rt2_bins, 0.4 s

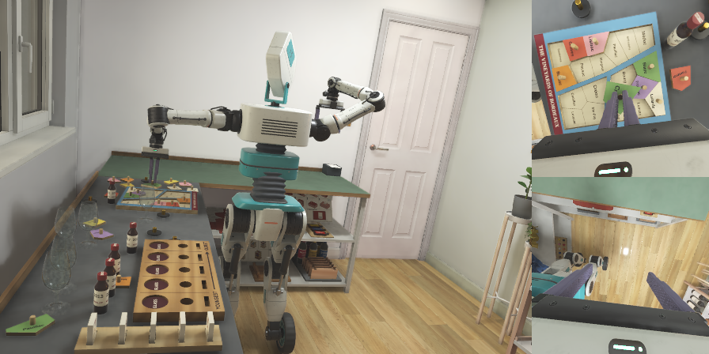R 282 -373 423, 0 0 -100, 0 -100 0, 128. L 172 546 87, -24 2 -97, 7 100 1, 11. Base. Camera -1830 495 614, 94 -25 -22, -22 -97 13

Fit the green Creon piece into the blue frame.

0 128 128 128 128 128 128 0 116 91 122 128 128 188 255 128 128 128
